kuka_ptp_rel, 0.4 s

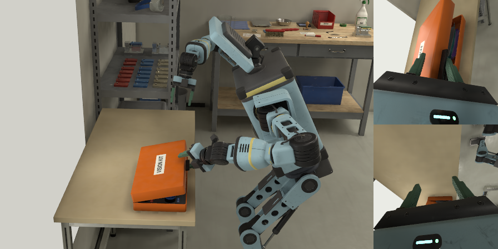R joints 151 51 -113 123 -72 62 -25, 446 -159 165, 16 31 -94, -99 -1 -17, 78. L joints 100 108 -88 133 -51 22 -116, 405 350 115, 63 -60 -49, -62 0 -79, 50. Torso joints 393. Base. Camera 379 2057 1052, 1 -91 -41, -100 -3 3

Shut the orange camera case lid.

L: PTP_REL {A1 0.55, A2 -0.57, A3 -5.08, A4 -0.44, A5 2.01, A6 -2.57, A7 -5.59}
L: GRIP(50.2)
